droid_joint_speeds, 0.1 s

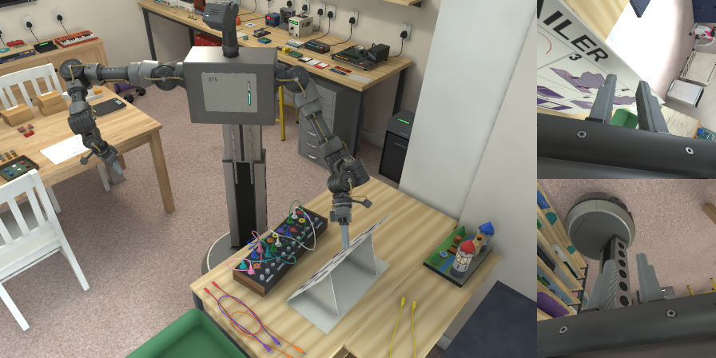R joints 15 93 -44 120 -71 6 -26, 218 -509 1034, -24 20 -95, -62 -79 -1, 24. L joints 23 28 11 98 -61 -62 -42, 636 450 1079, 73 10 -68, 68 -19 71, 25. Torso joints 923. Base. Camera 1614 288 2115, -78 -8 -62, -8 100 -2

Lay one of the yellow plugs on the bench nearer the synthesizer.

[-0.01, -0.02, -0.01, -0.01, 0.00, -0.02, 0.00, 0.78, 0.04, 0.42, -0.02, -0.29, -0.04, 0.63, -1.14, 0.78, 0.008, 0.000, 0.000, 0.00]
